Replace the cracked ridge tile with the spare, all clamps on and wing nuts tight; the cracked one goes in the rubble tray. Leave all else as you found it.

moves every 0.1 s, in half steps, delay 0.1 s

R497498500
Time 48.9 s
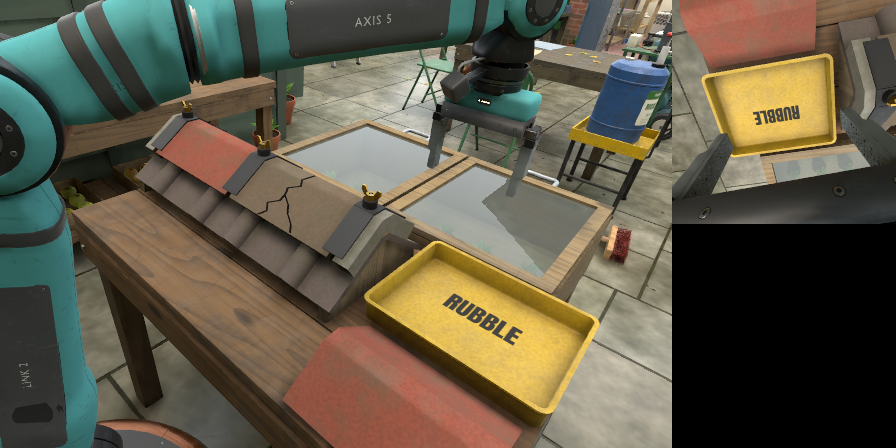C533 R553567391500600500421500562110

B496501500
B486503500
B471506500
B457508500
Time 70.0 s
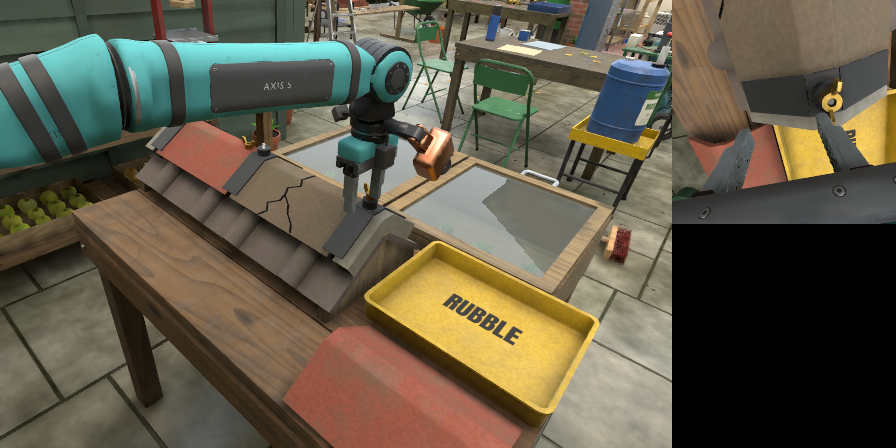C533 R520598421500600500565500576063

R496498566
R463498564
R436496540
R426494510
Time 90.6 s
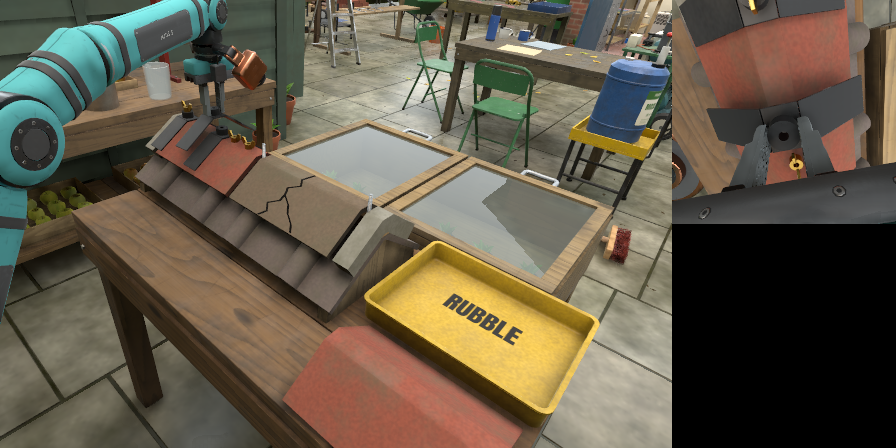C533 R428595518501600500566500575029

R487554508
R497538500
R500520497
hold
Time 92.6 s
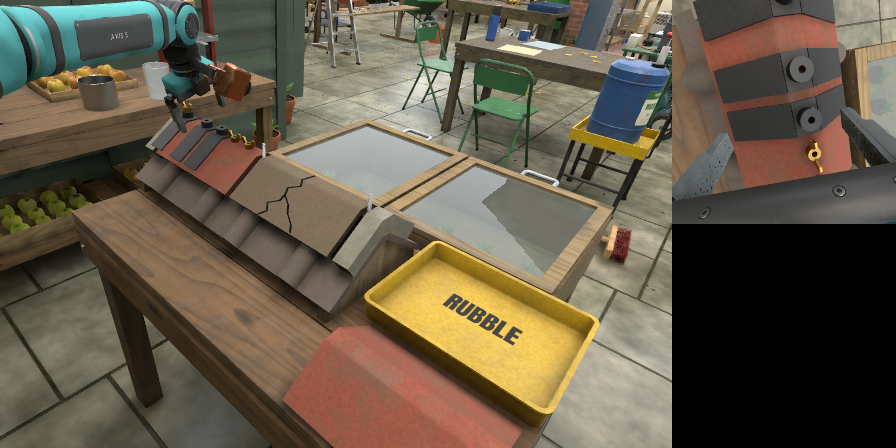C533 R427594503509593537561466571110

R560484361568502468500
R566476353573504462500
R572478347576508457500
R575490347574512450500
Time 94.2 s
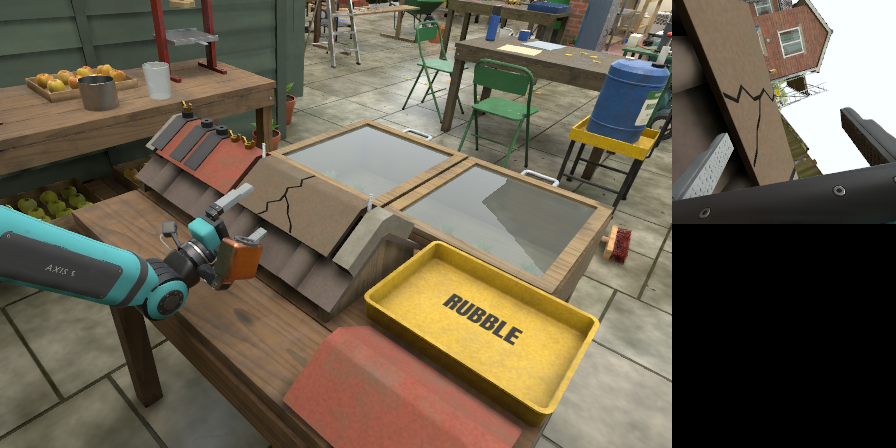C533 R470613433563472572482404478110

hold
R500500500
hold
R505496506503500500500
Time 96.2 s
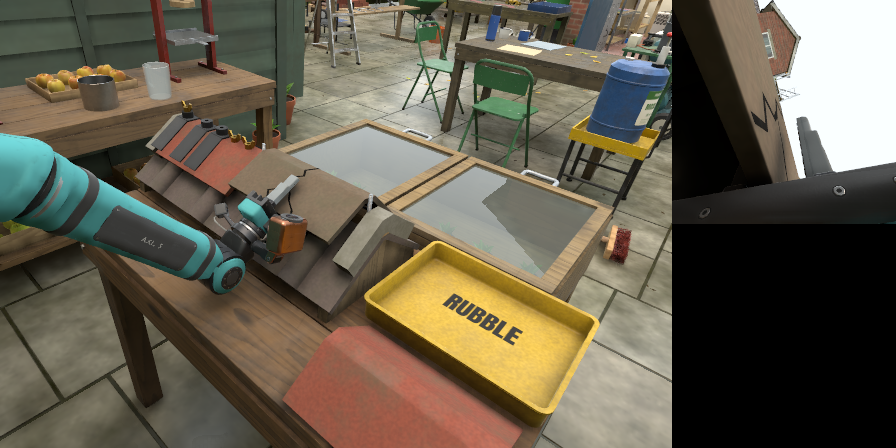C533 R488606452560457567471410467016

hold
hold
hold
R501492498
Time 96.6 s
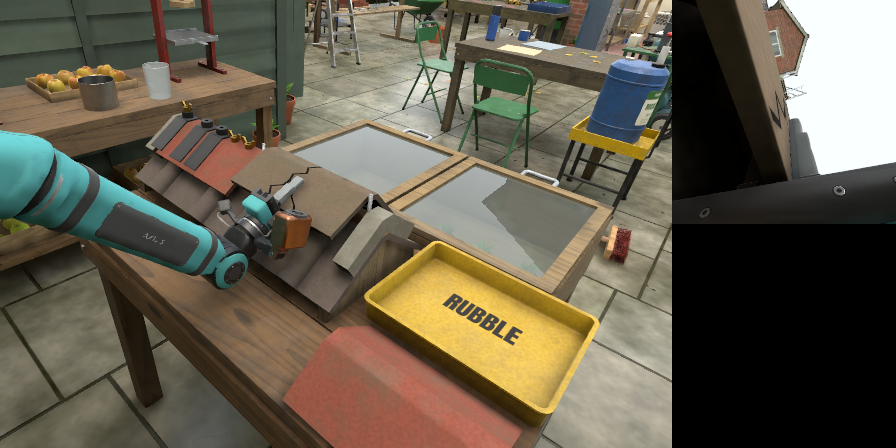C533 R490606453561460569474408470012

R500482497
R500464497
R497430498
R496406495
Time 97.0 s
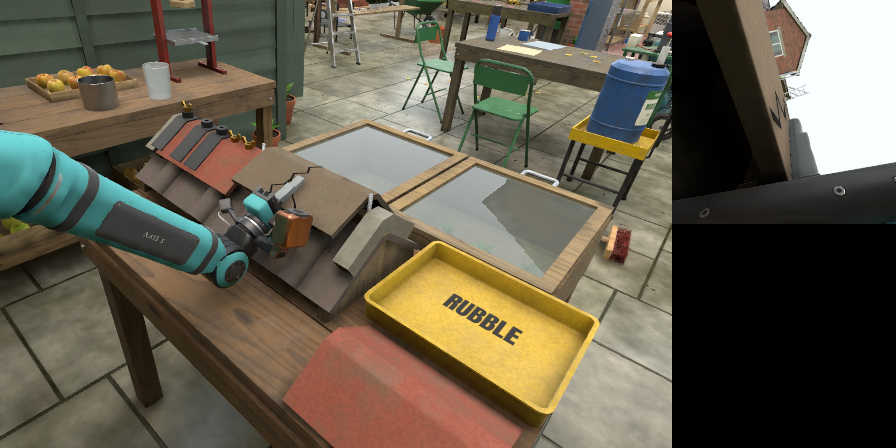C533 R490606454561462569475407472012

R496410495
R500430500
hold
hold
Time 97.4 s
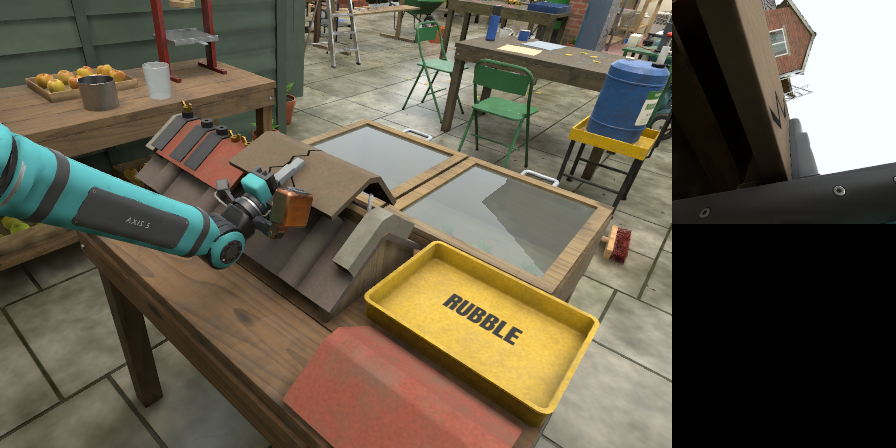C533 R490595453562464570476407473012

hold
hold
R489434487
R478380476505500494500
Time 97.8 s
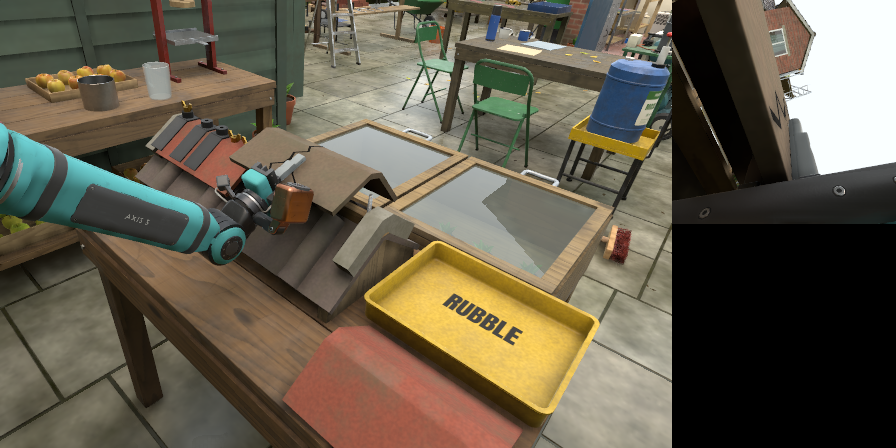C533 R490594454562464570476407473012

R464332458498500496500
R454320444490500500500
R452344423476502509500
R455370400464506516500
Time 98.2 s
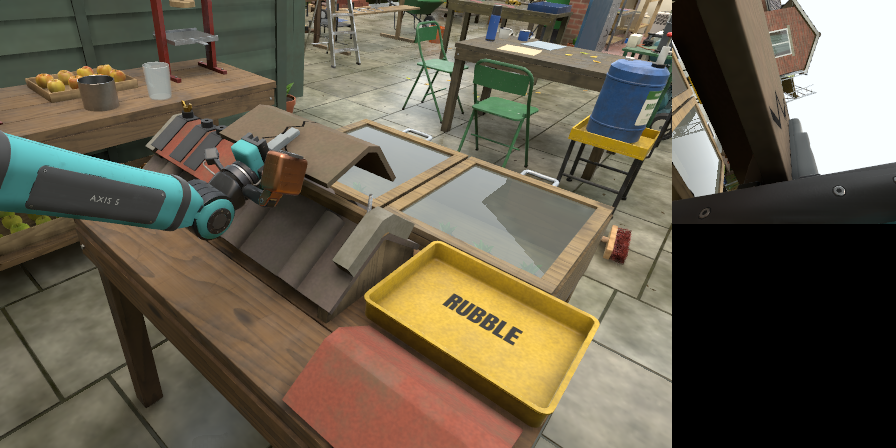C533 R486576449562469572478405478012

R465404385453506523500
R482436385447506528500
R498464392442502535500
R510480395439504539500
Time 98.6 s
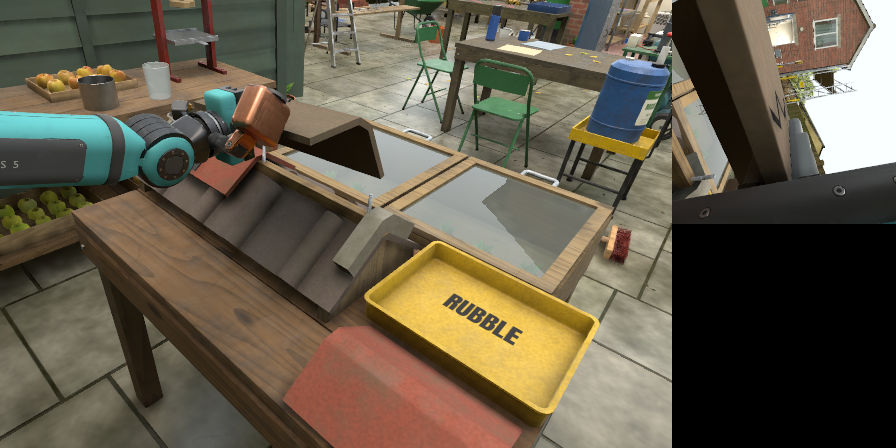C533 R480561433567500575493400506012

R513488398436504543500
R518500411436500547500
R524514431437496555500
R527522443435492564500
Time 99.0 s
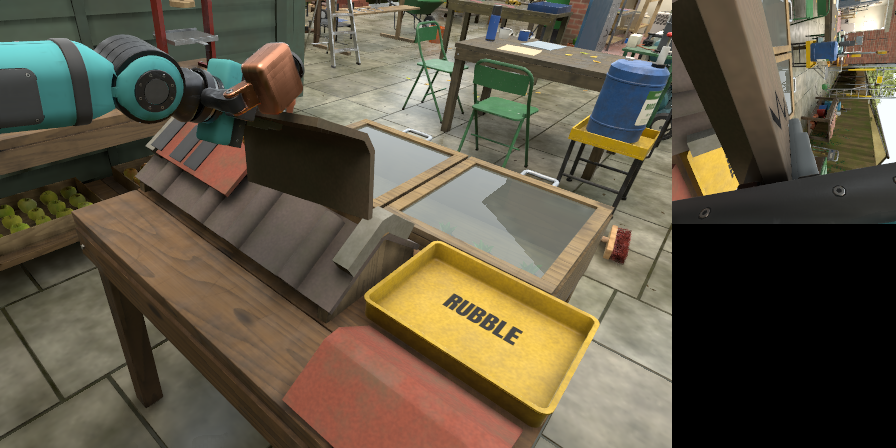C533 R482560417561546564520413544012

R531522441433492567500
R544514423432484562500
R564506406434474556500
R589498392439452542500
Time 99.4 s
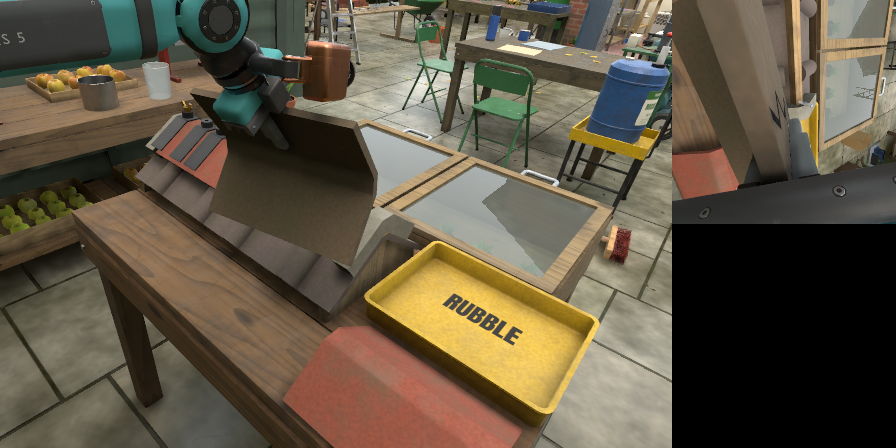C533 R486565408531586540544449574012

R611494386447428525500
R620492387459406512500
R617490395469394505500
R609488402476388502500
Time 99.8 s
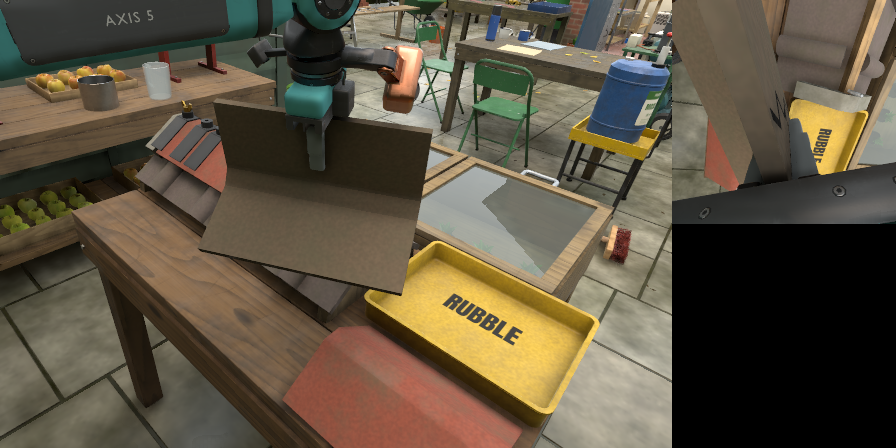C533 R502566391505599516520484597012

R601488413482384501500
R596498424487382501500
R590498432492382497500
R586500444496384495500
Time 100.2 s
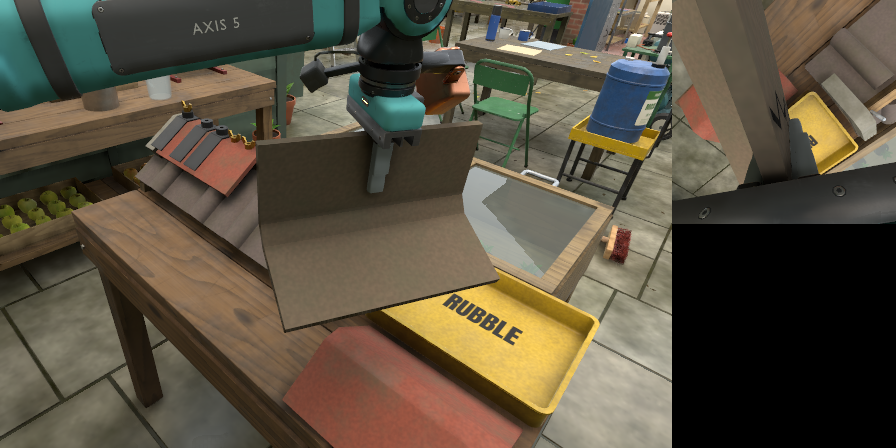C533 R519566377498600505457494590012

R585498456501384488500
R586502471503384482500
R586510484506384475500
R590516496505384469500
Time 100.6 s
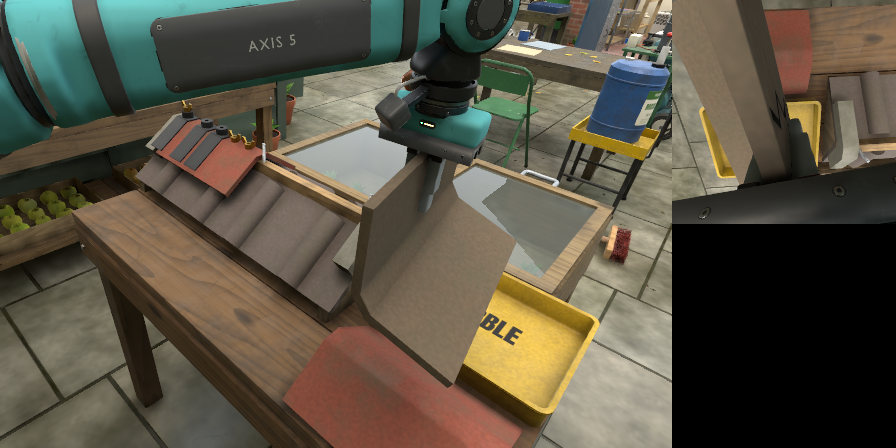C533 R532568369499600505410497544012

R591522505506386462500
R592530513504388458500
R595538523503390452500
R593554539505398446500
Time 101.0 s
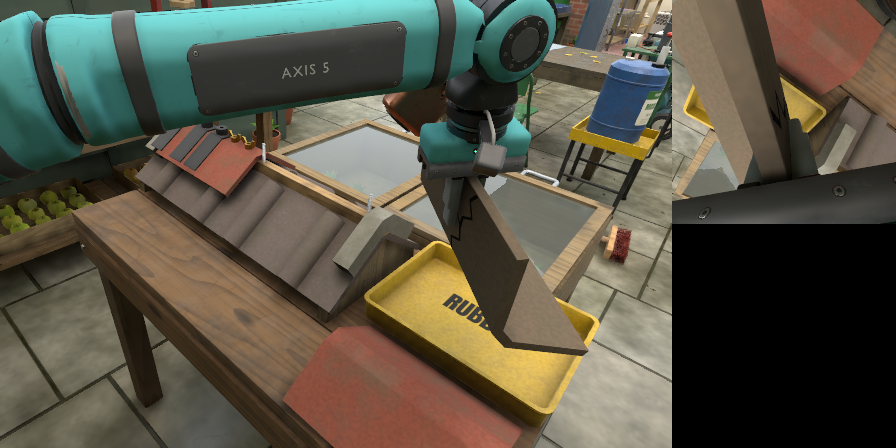C533 R547573369511599513403513481012

R590574556508406442500
R579600568513426445500
R567622571517448453500
R554636569522470464500
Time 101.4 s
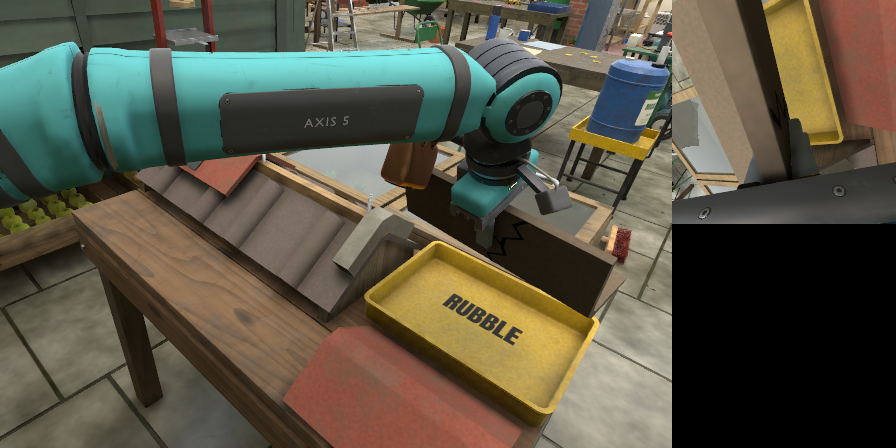C533 R561585377527592527434539436012

R541644565526486475500
R533648564529500481500
R527650562529510487500
R518640550527514487500
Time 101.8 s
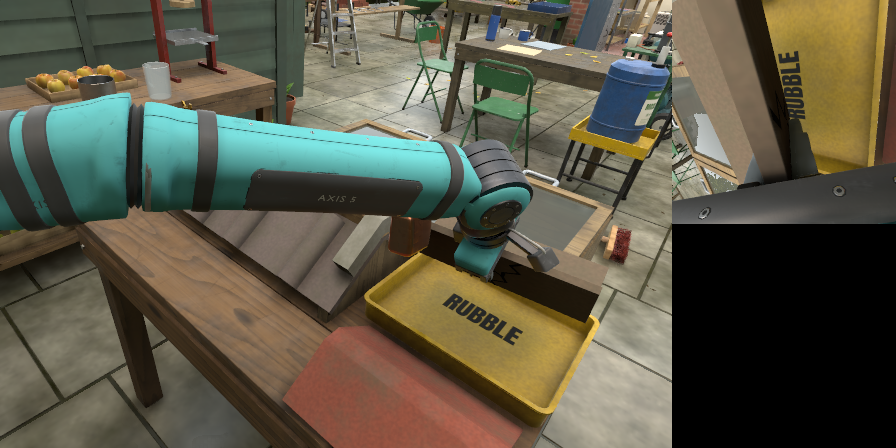C533 R570608388537583541450555433012

R509620532523510489500
R499598514519504487500
R496586502518500486500
R497572498514502488500
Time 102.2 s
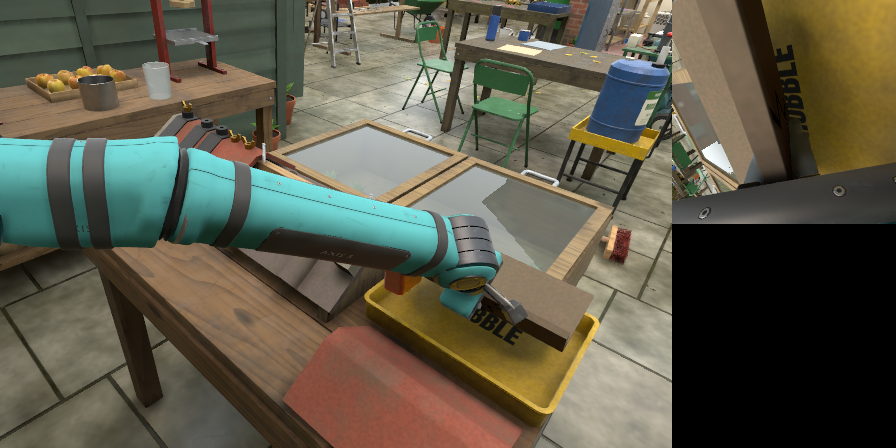C533 R573630395543577548449564443012

R495554496
R497530498
hold
hold
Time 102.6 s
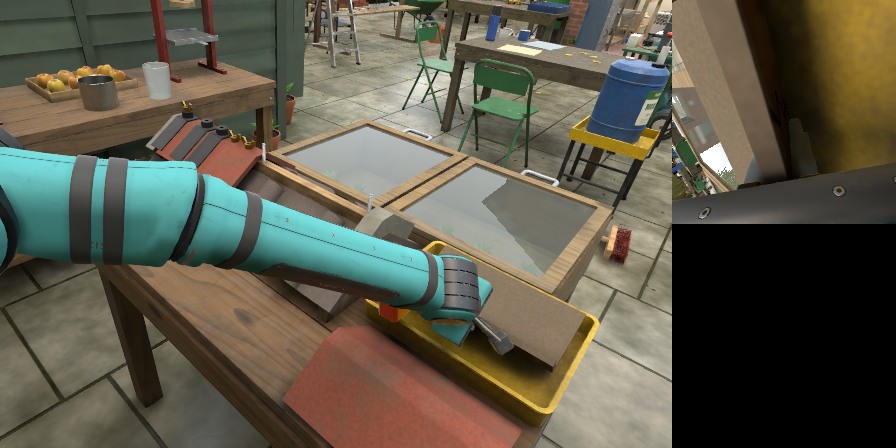C533 R573642395545574550450568446012

hold
R497494500504500495520
R499500502
R499500502502500497500
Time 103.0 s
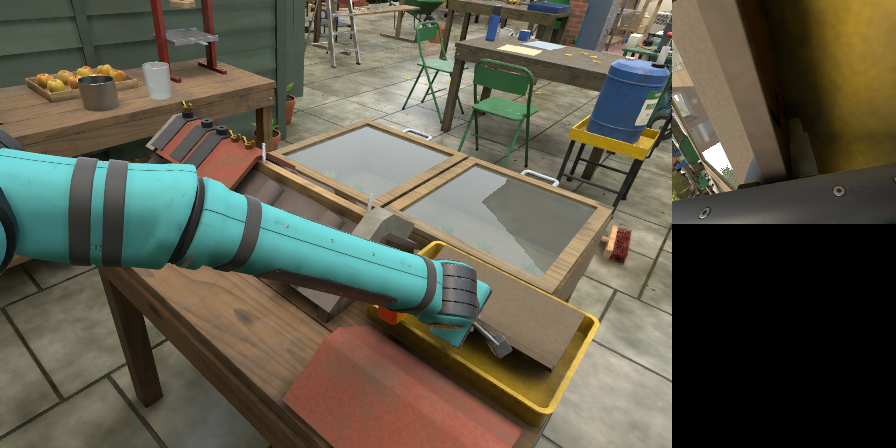C533 R573642395546572551451569446013

hold
hold
R485480487
R464450464
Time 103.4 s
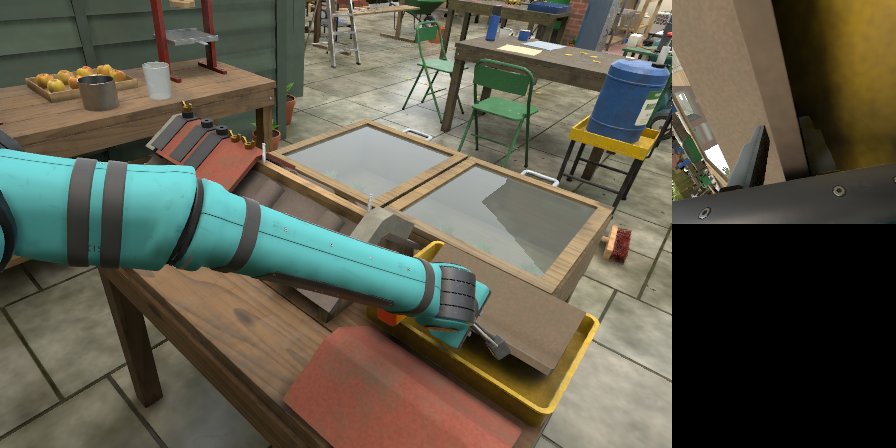C533 R573642395547571552452570447032

R445418443
R433398429500500500538
R433398433510518503500
R436402445528546506500
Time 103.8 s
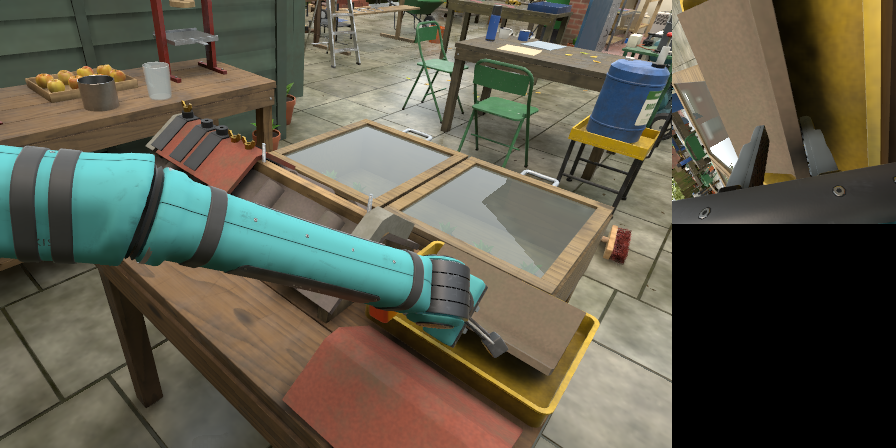C533 R566633388547571552453571447042

R440406461548572508500
R440410466563586509500
R442416470568586508500
R444418471568582508500
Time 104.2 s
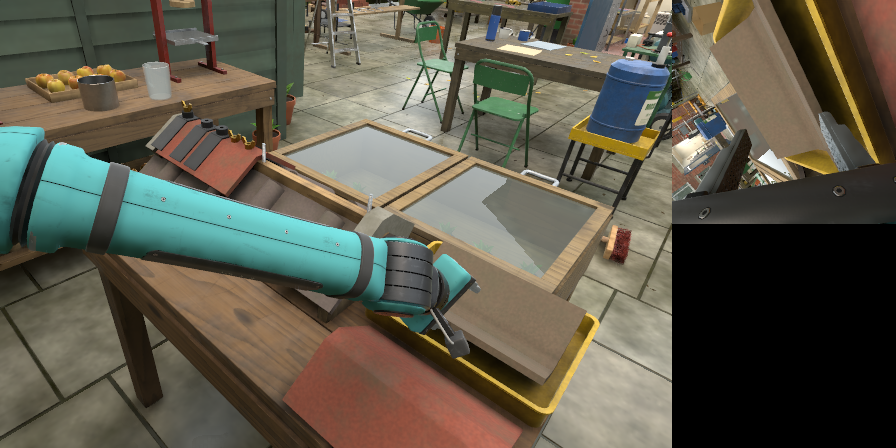C533 R557618381560563549438576479070

R444426471570578506500
R440434473577576507500
R435444474585574506500
R430450474590576506500
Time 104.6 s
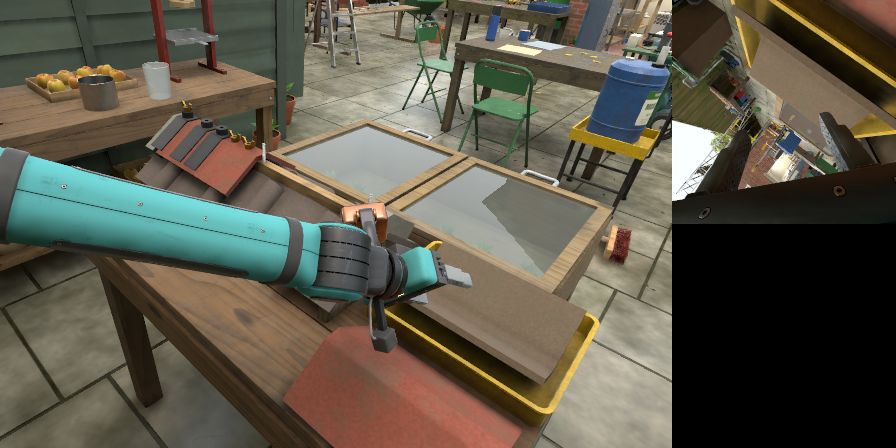C533 R549607376578549540438570535070

R430460474590572506540
R432474475585564506500
R434488479579556504500
R431496482579552501500
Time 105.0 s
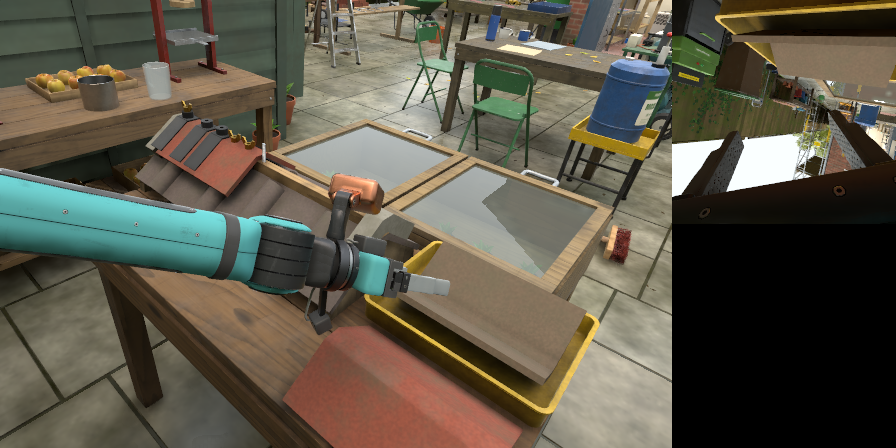C533 R538600372590535527460538583098

R421500482587556499500
R406498483597558497500
R393498481605560493500
R384498482609560490500
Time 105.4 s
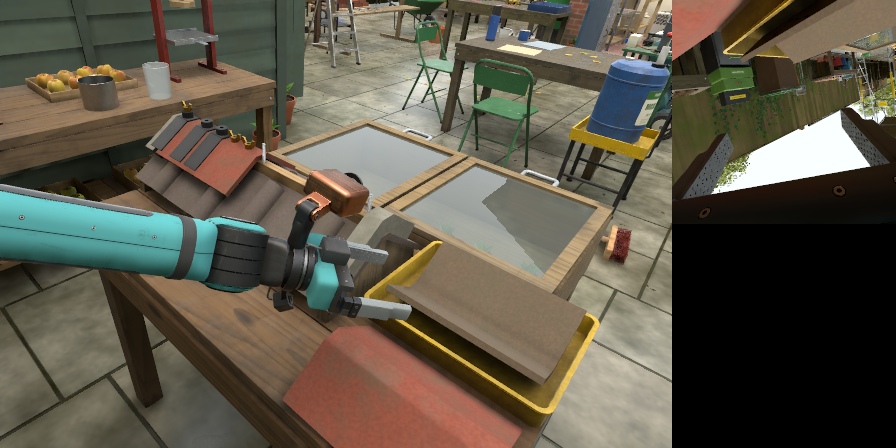C533 R527600369596527513488495599110

R381500482609558486500
R383500484611556484500
R387502484610556479500
R393504486611556474500
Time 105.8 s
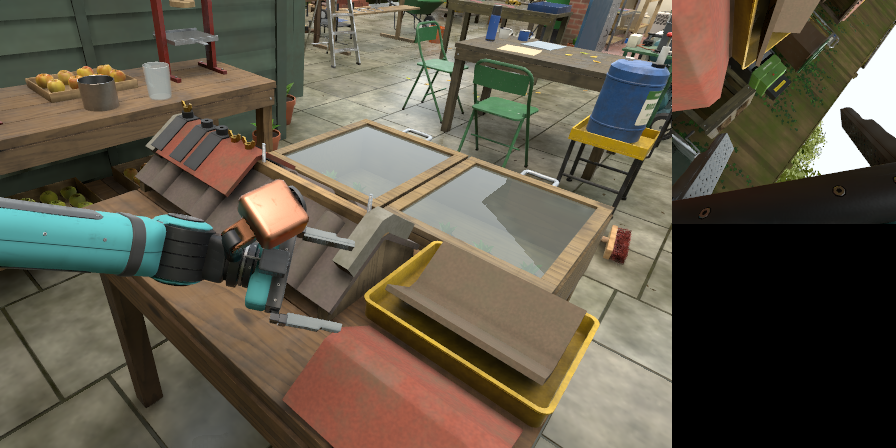C533 R509600367598518495515440578110

R403508486607558469500
R418508487603560464500
R435510487600564459500
R455524490590568455500
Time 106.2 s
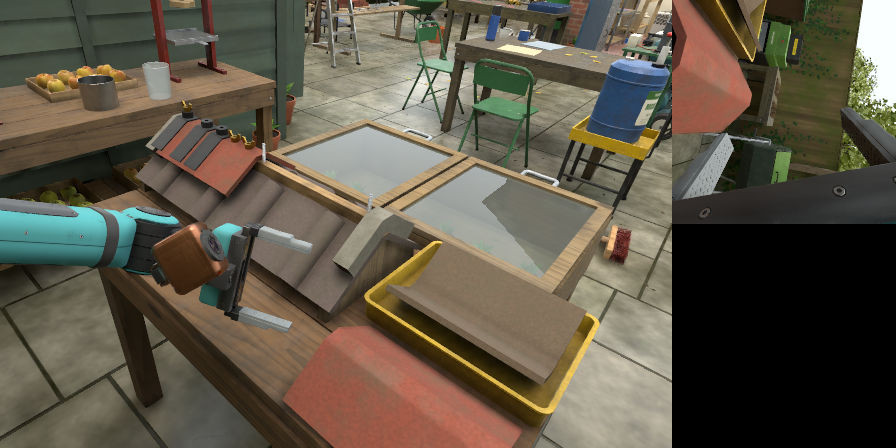C533 R493601364596512474519405525110

R480552497574570450500
R498578506558570451500
R507572510537556463500
R507548508
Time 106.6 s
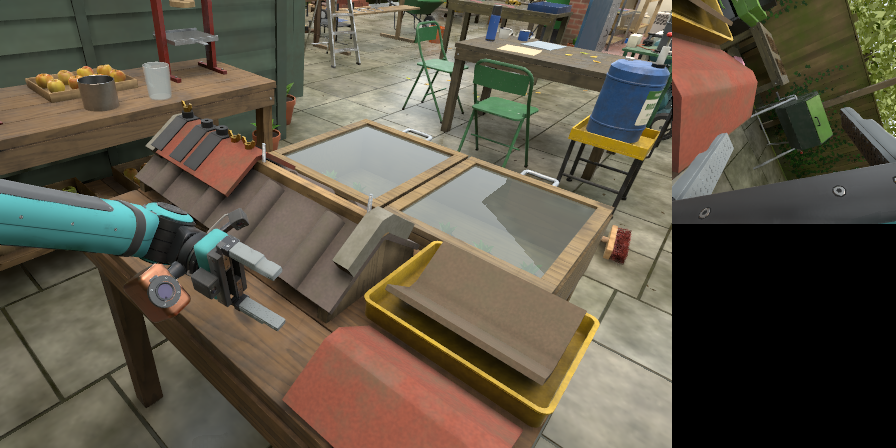C533 R488607363583507445494403478110

hold
R500504497502506497500
hold
hold
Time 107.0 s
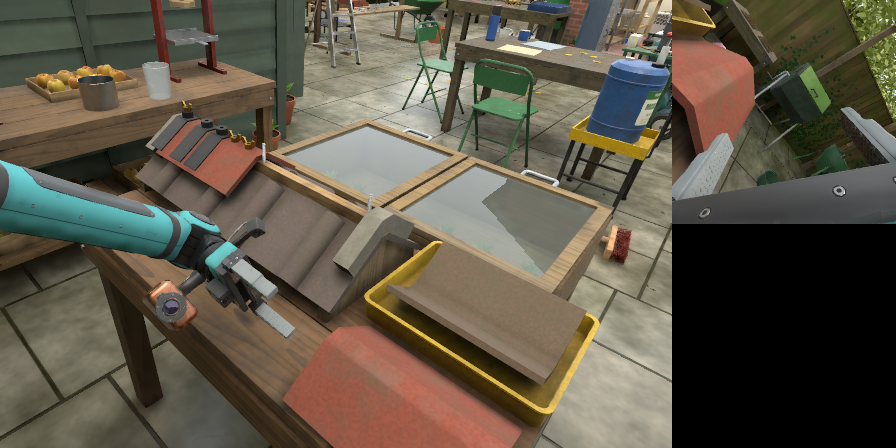C533 R489613364575505434481406471110

R503536500
R505572496
R508604493
R510610490
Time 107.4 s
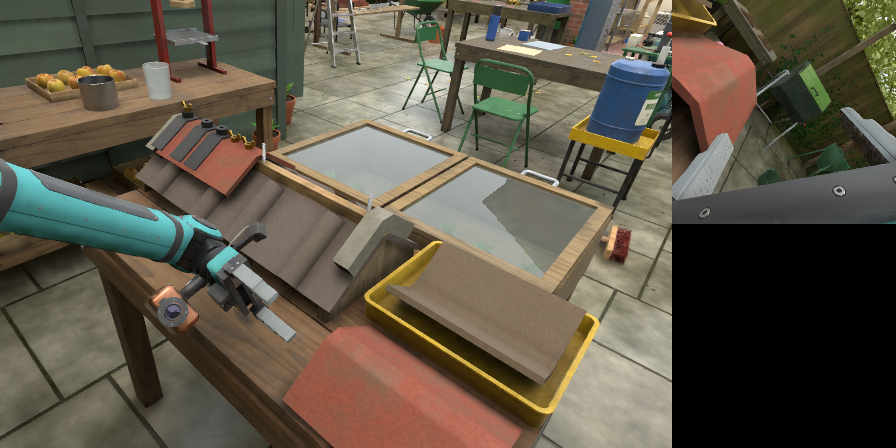C533 R489618364574505433480406471110

R518588479
R532562466
R549532454502500501500
R561516443
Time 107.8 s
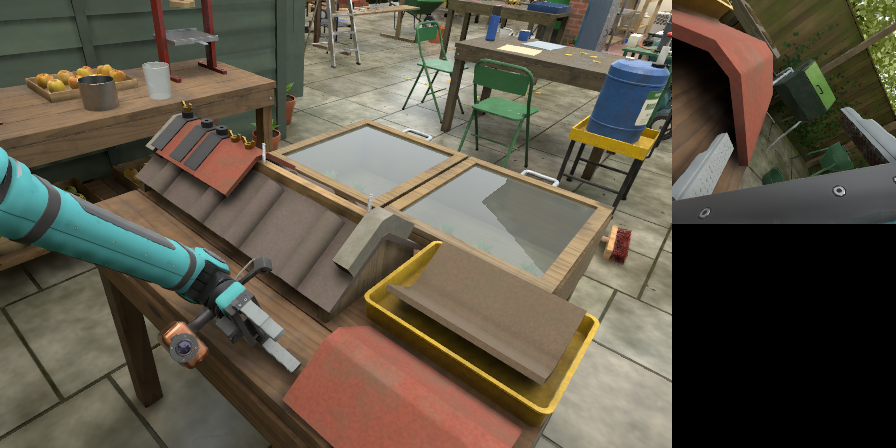C533 R492633362574504433480406472110

R570504435
R569498436500500500500
R549486457493500492500
R524472481487500488500
